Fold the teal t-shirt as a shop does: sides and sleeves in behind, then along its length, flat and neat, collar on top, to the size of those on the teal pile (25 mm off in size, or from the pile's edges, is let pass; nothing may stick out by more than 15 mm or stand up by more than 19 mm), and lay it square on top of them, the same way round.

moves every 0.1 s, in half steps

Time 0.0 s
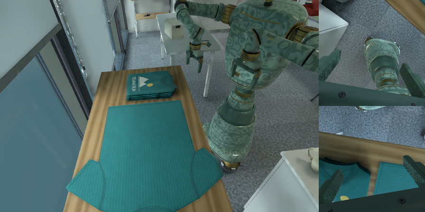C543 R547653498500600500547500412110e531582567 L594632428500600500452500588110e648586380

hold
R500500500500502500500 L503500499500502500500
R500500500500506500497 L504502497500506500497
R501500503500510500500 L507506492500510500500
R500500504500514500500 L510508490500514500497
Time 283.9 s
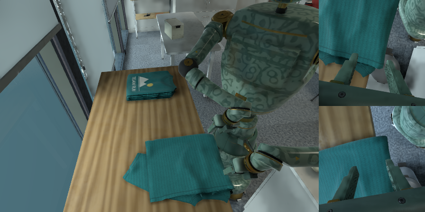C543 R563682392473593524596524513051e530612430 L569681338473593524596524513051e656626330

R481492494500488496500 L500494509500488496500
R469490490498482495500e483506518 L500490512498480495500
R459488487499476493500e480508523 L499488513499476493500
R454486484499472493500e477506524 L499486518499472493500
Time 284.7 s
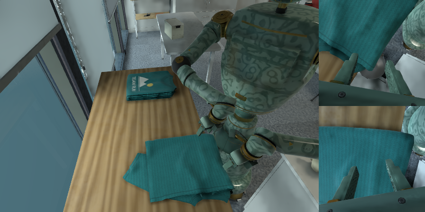C543 R546677386476596515588515546051e522614439 L569676344476596515588515545051e654624329

R451486482500470491500 L500486521499470493500
R452484483498470492500 L501486519500470491500
R452484483498470492500 L499484518500470491503
R452484483500470491500 L500484521499470490500
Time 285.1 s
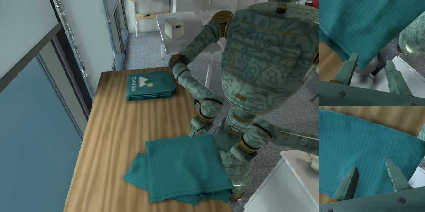C543 R536673383480597510577510564051e519614443 L569673348479597510576510564054e651622328

R452484483500470491500 L500484521499470490500
R452484483498470492500 L501486519500470491500
R451486484498470492503 L501484519500470491500
R451486484499468493500 L502484522500470491500
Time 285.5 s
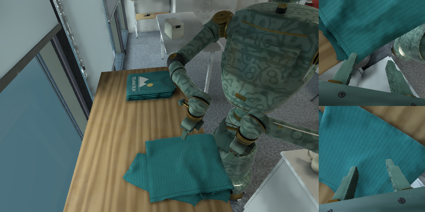C543 R525670379485599505561505579054e517614446 L569670353484599505561505579054e647620328

R451484484499468493500 L500484521500468491500
R452484483499470493500 L501486519499470490500
R452484483499470490500 L501486519499470490500
R454484484499470490500 L500484521499470493500
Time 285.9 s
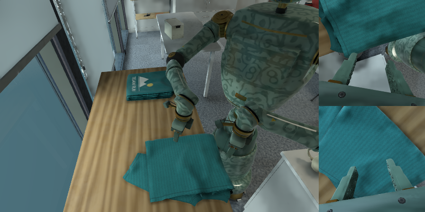C543 R515667375491600502542502591054e516612446 L569667356490600502542502591054e641617327

R453484485499470493500 L502484522500470491500
R452482483499470493500 L503484520500470491500
R454482484499470493500 L501486519500470491500
R459486487499472493500 L501486519499474493500
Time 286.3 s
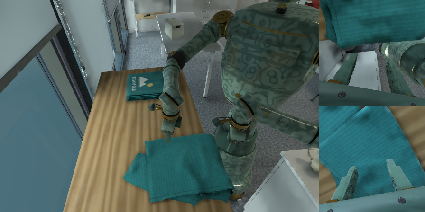C543 R505664372497600501521500598054e517609443 L569664361496600501521500598054e636613327

R469490490498478495500 L501488514499478493500
R477490492499484497500 L501492510500486496500
R487494495498492499500 L502494505499492497500
hold
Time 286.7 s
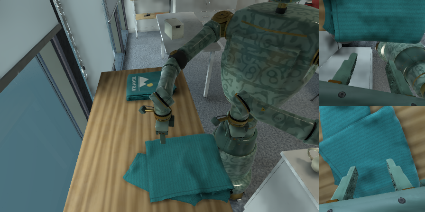C543 R500662370500600500509500600054e519607440 L569662363500600500510500600054e633610327

L501498503500498500500
hold
R499498502
L500500500
hold
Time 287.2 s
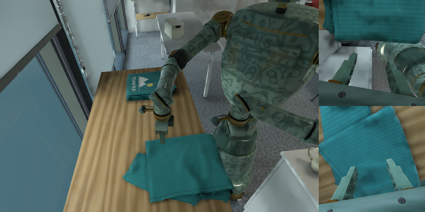C543 R499662370500600500509500600054e519607440 L569662363500600500509500600054e632610327

R500498500 L503500499
R500496500
hold
R502498501
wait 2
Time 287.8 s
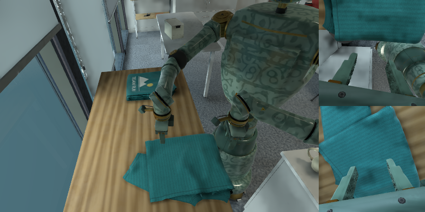C543 R499662370500600500510500600054e519607440 L569662363500600500509500600054e633610327

B502500502
B505499505
B509498508
B513498511
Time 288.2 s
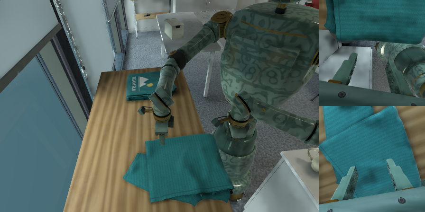C543 R499662368500600500508500600054e517607438 L569662361500600500507500600054e633610326

B516497515
B519497517
B521497519
B523497521
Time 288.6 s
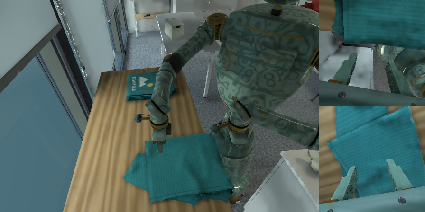C543 R496662357500600500503500600054e511607428 L567662354500600500503500600054e632610322

B524496523
B525496523
B525496523
B525496523
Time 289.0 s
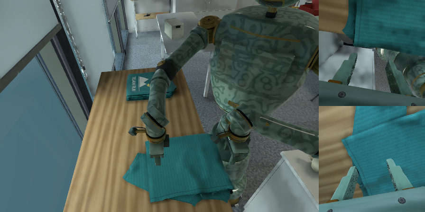C543 R494662343500600500497500600054e504607414 L564662345500600500496500600054e632610317

B524496522
B522496520
B519497518
B517497515
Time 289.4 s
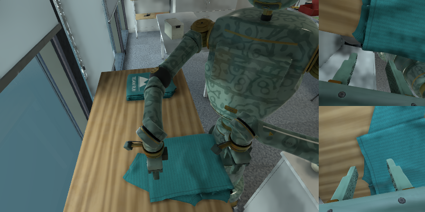C543 R492662330500600500491500600054e498607402 L563663336500600500490500599054e632610312

B514498512
B511498510
B507499507
L501498503
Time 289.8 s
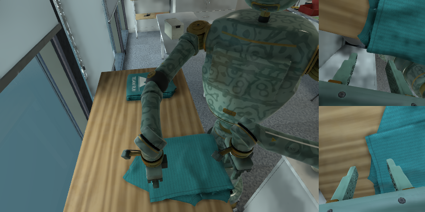C543 R492662323500600500488500599054e496607395 L562663331500600500487500599054e632610310

hold
hold
hold
hold
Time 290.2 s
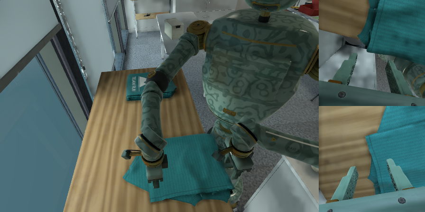C543 R492662323500600500488500599054e496607395 L562662331500600500487500599054e632610310

hold
R502508501e501512498 L502508501e498494495
R502522501e501534498 L502522501e496492486
R500540500e498554499 L500538500e494502483
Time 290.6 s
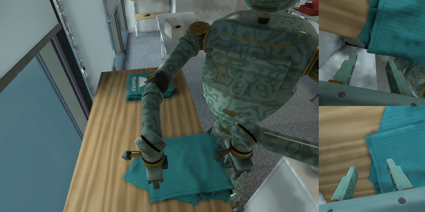C543 R492664323500600500488500599054e496610395 L562665331500600500487500599054e631609309

R498552499e497562498 L498550499e493514484
R498552499e496560500 L500552500e492522486
R501544503e492554498 L500544500e493524487
R501540503500500500500e491550500 L502540501e493524487
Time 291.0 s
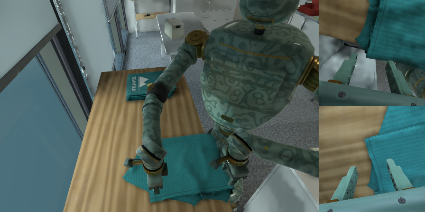C543 R492675323500600500487500599054e495623395 L562675331500600500487500599054e630613306

R500538500e489548499 L501536503e493524487
R500538500e489548499 L499538502e492524486
R500536500e487548499 L500538500e492522486
R502532501e485546498 L502532501e492518486
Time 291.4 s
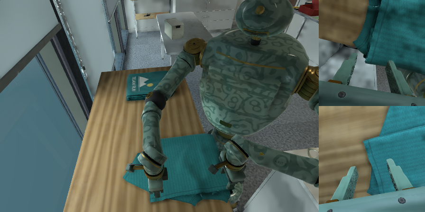C543 R492683323500600500488500599054e492633395 L562684331500600500487500599054e628618303

R501520503e482536499 L502520501e492508486
R502504501 Le493496492
L499498502
hold
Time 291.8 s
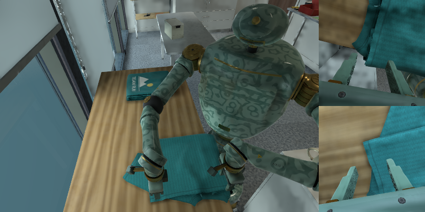C543 R492686323500600500488500599054e490637395 L562686331500600500487500599054e627618301

hold
hold
R499504502 L500504500
R499508502500500500497 L499506502502500501500
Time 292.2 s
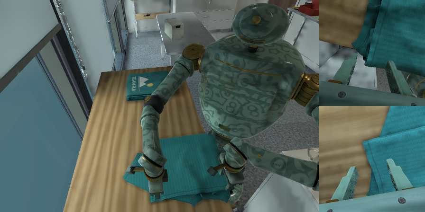C543 R492686323500600500488500599054e490638395 L562686331500600500487500599054e627619301

R497516501502500501497 L496512503
R498522499503500502500 L493518501503500499497
R498526499504500500500 L493524501504500500500
R497526501504500500496 L493526501504500500500
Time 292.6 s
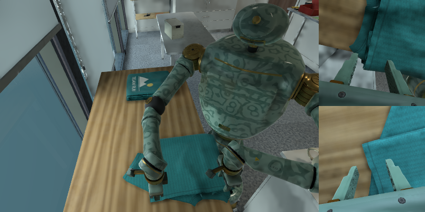C543 R492690323500600502488498599051e492639394 L561690331500600502487498599051e626622302

R497526501 L493524501503500502500
R497528501503500502500 L492524502503500502500
R498528499504500500500 L492526502504500500500
R497528498504500500495 L492526502504500500496
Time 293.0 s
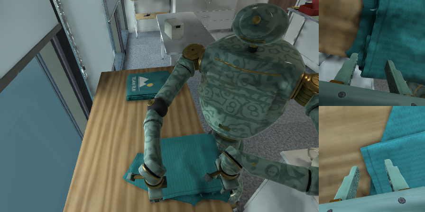C543 R491696323499600505488495599047e495640392 L559695332499600505487495599051e625626303

R497526498 L490524501504500500500
R496526500503500502500 L490524501503500502500
R497526501 L492524502503500502500
R498522499503500502500 L495520502
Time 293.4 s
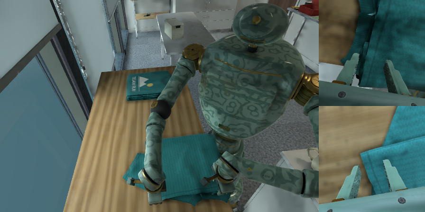C543 R490702322499600508488492599042e499640390 L557701332499600508487492599047e624630304

R497516501 L496514500502500501500
R500510500500500500497 L496508500502502501497
R500504500500500500500 L497504501
R500500500 L499502502500500500500
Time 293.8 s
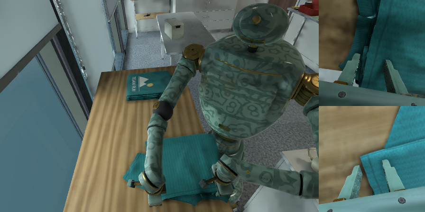C543 R490705322499600509488491599039e501640388 L556704332499600510488490599044e624631305

hold
hold
L502498501
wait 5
R502500501
hold
hold
hold
R502502501 L499502502
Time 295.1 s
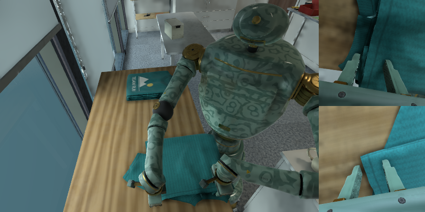C543 R490705322499600509488491599039e501640388 L556704332499600509487490599044e624631305

R502504501 L499504502
hold
L502500501
hold
hold
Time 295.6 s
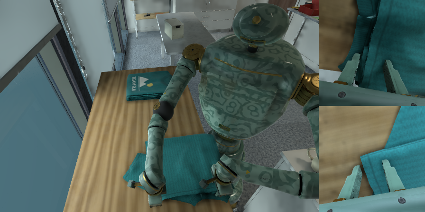C543 R490706322499600509488491599039e501640388 L556704332499600510487490599044e624632305

hold
hold
R499502502 L500502500
R499504502 L500504500
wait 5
R502502501 L502502501
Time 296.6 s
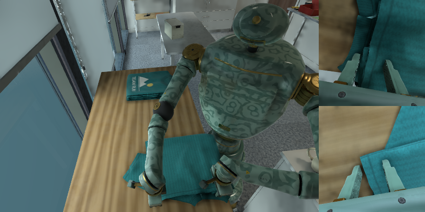C543 R490706322499600509488491599039e501640388 L556705332499600510487490599044e624632305

R502504501 L502504501
hold
R500500500
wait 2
R500502500 L500504500
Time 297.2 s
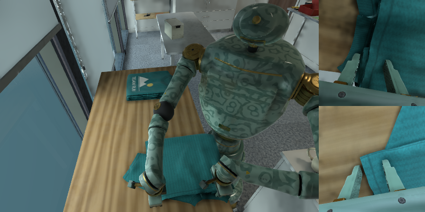C543 R490707322499600509488491599039e501640388 L556705332499600510487490599044e624632305

R500504500 L499506502
hold
hold
hold
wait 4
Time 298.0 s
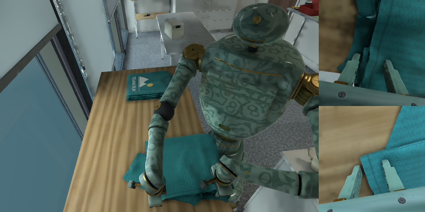C543 R490707322499600509488491599039e502640388 L556705332499600510488490599044e624633305

L500504500497500498500
R499504502500500500497 L500502500494500499496
R501504503 L501502503
R500504504500500500495 L501502503496500500495
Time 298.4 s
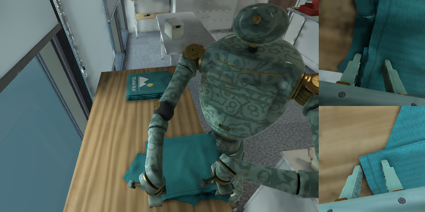C543 R490707323499600509488491599031e501641388 L556705332499600507488492599035e623632305

R499504506 L500502504
R499504506500500500496 L500504504498500499495
R500504509 L500504504
R498504508500500500495 L500504504500500500496
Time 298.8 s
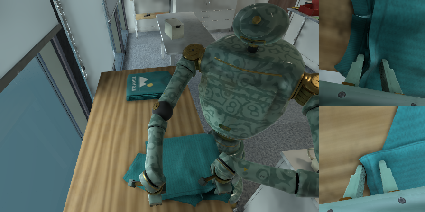C543 R490707324499600509487491599022e500642389 L556705333499600507488493599027e622632305

R499502506 L501502507
R499504506500500500496 L501504507498500499495
R499504506 L499504506
R499504506500500500496 L499502506500500500495
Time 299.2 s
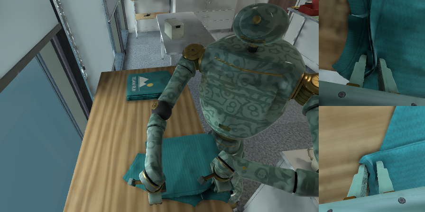C543 R490707324499600509487491599018e499642391 L556705334499600506488494599022e622632305

R498502508 L501504507
R498504508500500500496 L501504507500500500495
R499504506
R499504506 L499504506
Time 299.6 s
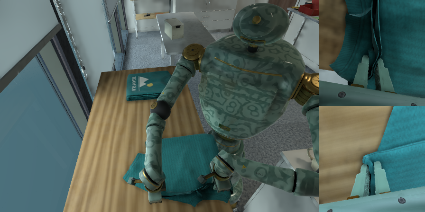C543 R490707325499600509487491599011e498643392 L556705335499600506488494599013e621632305

hold
R500504504
hold
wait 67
R499502506498500499494 L501502507500500500494
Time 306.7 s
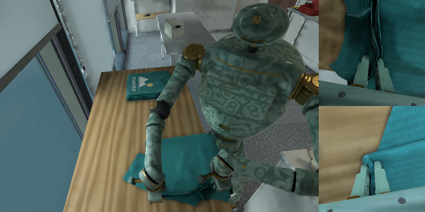C543 R490707326499600509487491599011e497643392 L555705336499600506488494599013e621632306

R500500509497500498494 L500500509498500499494
R499500506497500498495
hold
hold
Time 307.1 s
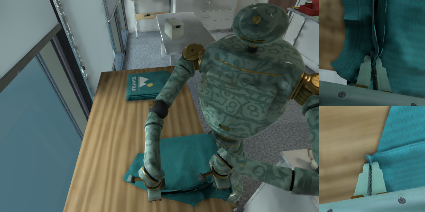C543 R490707327500600507487493599003e495644395 L555705336500600505488495599006e620632306

hold
hold
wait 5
R500494504499500502500 L501496503
R499488506497500501500 L500490504497498501500
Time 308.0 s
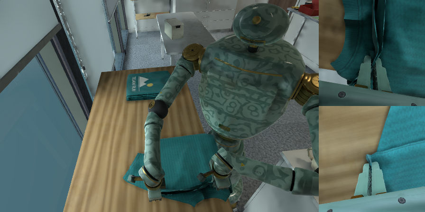C543 R489706327499600507487493599003e495645395 L555705337500600505488495599006e620632306

R501480507 L501482507497498501490
R501474507496500500500 L500476509497500501500
R500470509494500499500 L501474507497500498500
R499472511 L500474509497500498500
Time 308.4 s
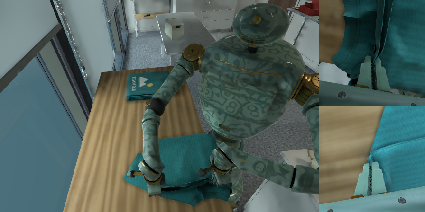C543 R489701329499600503487497599003e491645399 L555700338500600503487497599005e619629305

R500472509497500498500 L498472508496500500500
R500472509496500500500 L498474508
R501476507496500500500 L499478506498502499500
R499484506 L500484504498500499500
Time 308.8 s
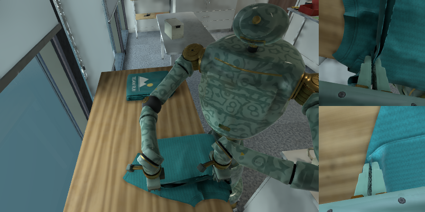C543 R489695330500600500487500599003e487644402 L555695340500600501488499599005e617625305

R501490503 L501490503498500499500
hold
hold
R500500500
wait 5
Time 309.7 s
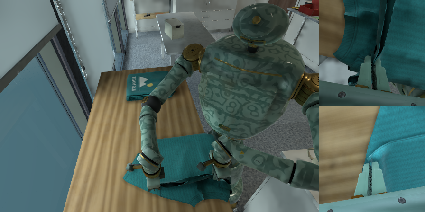C543 R489695330500600500487500599003e487644402 L555694340500600500487500599005e617624304

R501494503 L501494503
R499486506 L500488504
R498476508 L499478506
R498470512 L500470509
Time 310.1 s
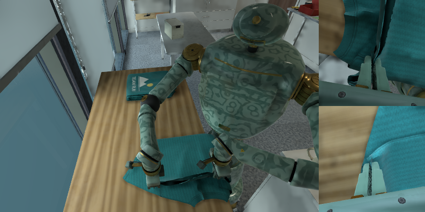C543 R489691331500600500487500599003e486643403 L555691341500600500487500599005e616622304

R499466513 L499464511
R499464513 L499464513
R498462512 L499462513
R497460514 L498462512
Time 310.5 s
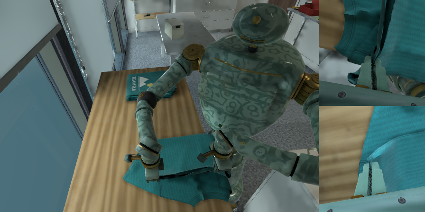C543 R488685334500600500487500599003e482639405 L555684343500600500487500599005e615617304

R498462515 L498462512
R499462513 L499464511
R499464513 L499466511
R498466512 L499468511
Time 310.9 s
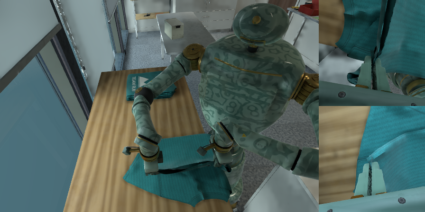C543 R488676337500600500487500599003e479635407 L554676345500600500487500599005e613611304

R499474511 L500474509
R499482506 L501482507
hold
hold
